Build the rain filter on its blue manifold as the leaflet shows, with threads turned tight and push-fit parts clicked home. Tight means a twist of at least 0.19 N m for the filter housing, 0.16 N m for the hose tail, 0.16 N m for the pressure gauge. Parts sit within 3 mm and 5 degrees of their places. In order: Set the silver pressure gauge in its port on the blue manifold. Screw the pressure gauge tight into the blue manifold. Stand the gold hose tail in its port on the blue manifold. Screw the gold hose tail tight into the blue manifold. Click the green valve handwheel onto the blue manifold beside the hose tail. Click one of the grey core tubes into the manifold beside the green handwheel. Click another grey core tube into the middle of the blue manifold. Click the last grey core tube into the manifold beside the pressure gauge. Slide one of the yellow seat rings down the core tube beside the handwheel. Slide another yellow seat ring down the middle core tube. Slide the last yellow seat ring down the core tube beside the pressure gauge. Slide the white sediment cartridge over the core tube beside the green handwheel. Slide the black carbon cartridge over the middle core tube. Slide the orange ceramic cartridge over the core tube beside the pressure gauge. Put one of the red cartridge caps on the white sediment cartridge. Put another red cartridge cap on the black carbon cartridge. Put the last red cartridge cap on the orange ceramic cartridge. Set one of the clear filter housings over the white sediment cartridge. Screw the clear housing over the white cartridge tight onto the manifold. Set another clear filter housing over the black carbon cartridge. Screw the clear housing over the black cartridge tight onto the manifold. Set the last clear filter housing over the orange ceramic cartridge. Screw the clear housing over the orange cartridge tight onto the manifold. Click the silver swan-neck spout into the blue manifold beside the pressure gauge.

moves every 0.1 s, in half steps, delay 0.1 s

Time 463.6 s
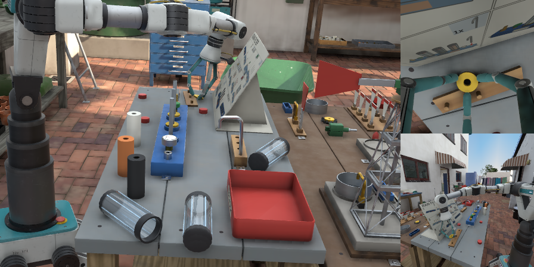C521 R507640720476597499429481432036t500474699i522514699m481511698e480557644

hold
hold
hold
R498494501
hold
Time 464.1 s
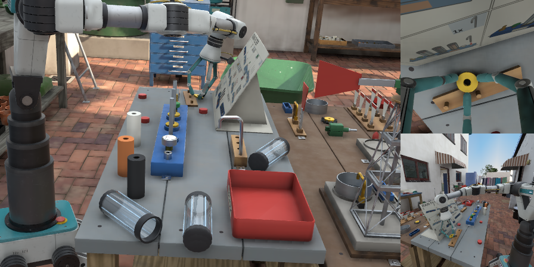C521 R507640720476597499429481432036t500474699i522514699m481511698e480556644

R498482501
R496464499
R494438490500498498500
R492418473
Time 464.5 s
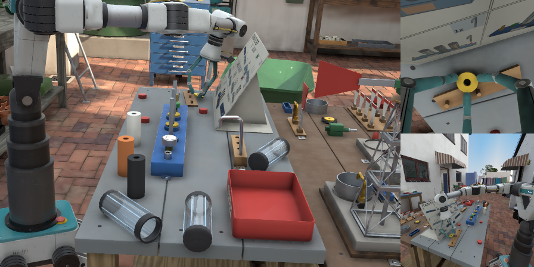C521 R506637720476597499430481432036t500474699i522514699m481511698e480554643

R488414443501494496500i497496499m501499500e525440426
R482424407503490497500e531438384
R477436381503488495500
R472446365503486495500
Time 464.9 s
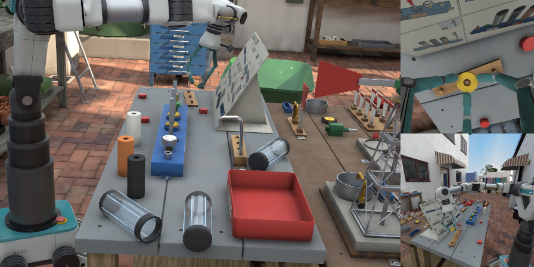C521 R505624711478598499432484429036t500474699i522514699m481511699e485544627

R471448361503486495500
R471450361503484495500
R471450361501484494500
R471450361501484494500
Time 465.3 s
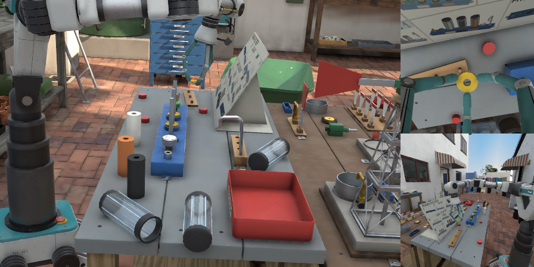C521 R502616689482598500437488423036t500474699i522513699m481511699e486538602

R473450363501484496500
R473450363501486496500
R473450361501486494500
R471450361501486494500e452486364
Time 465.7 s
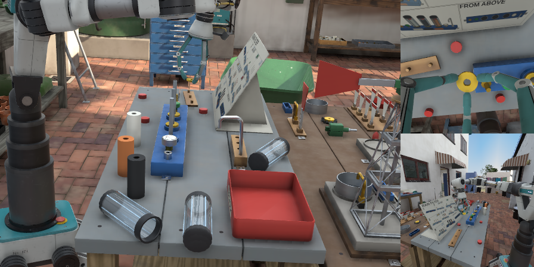C521 R498609667485599500443491418036t500474699i522513699m481511699e482535579

R471450361501484494500
R471450363501484494500
R473450363500484494500
R473450363500486494500
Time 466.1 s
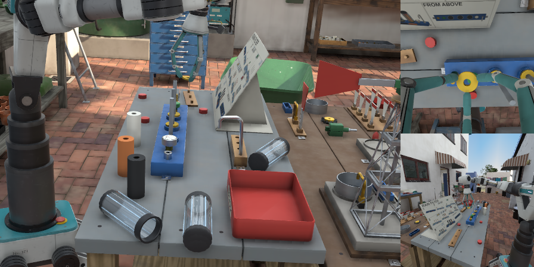C521 R494602645489599501450495414036t500474699i522513699m481511699e472534558

R473450363500486494500
R473450361500484494500
R473450361500484494500
R471450361500484494500
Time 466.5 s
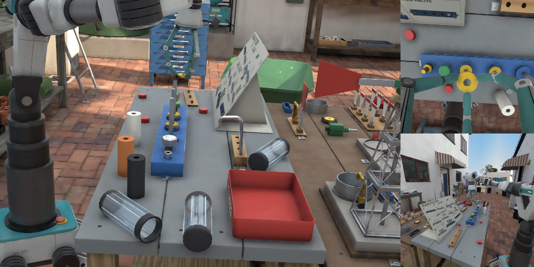C521 R491594623493600501457498410036t500474699i522513699m481511699e459537540

R471450363500486494500
R471452363500486494500
R472462365500484494500
R475480370500484494500
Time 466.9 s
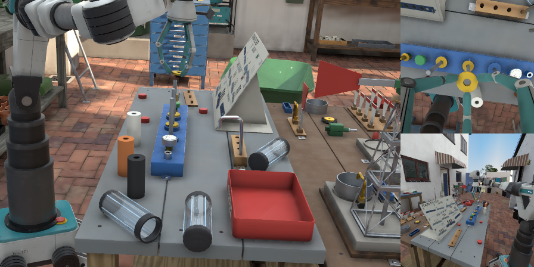C521 R487587601497600501464500407036t500474699i522513699m481511699e444544527

R477508389499486496500
R482540417
R488560450
R494566476498498500500
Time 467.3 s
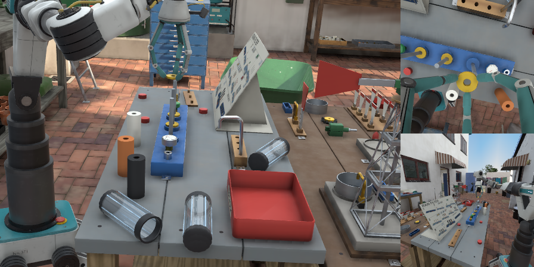C521 R484588583500600501471501404036t500474699i522513699m481511699e432551519

R496552491
R496532499
hold
hold
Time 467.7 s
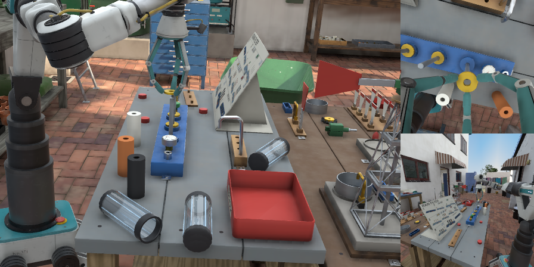C521 R484597581499600501472500404036t500474699i522513699m481511699e429553518

hold
hold
R500500502502500499500e490512498
R504504501505500497500e488514497
R504508501e484516496
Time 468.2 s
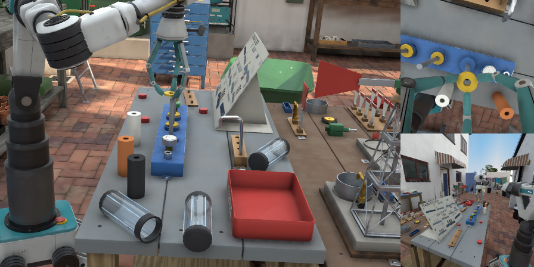C521 R484597581500600501472501404036t500474699i522513699m481511699e428554518

R502512500
R498512501
R496516501
R498524501
